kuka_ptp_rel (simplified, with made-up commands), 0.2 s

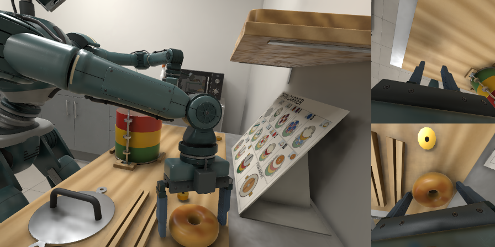R joints 91 24 -110 47 -85 75 -96, 637 -275 852, 8 -13 -99, 87 50 1, 110. L joints 94 63 -87 107 93 -96 -126, 435 302 963, 0 0 -100, 17 -99 0, 41. Torso joints 353. Base. Camera 650 -600 1127, -14 96 -26, 98 18 11

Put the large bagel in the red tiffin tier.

R: PTP_REL {A1 -0.23, A2 -0.47, A3 0.16, A4 -1.12, A5 0.42, A6 0.50, A7 -0.78}
R: GRIP(105.9)
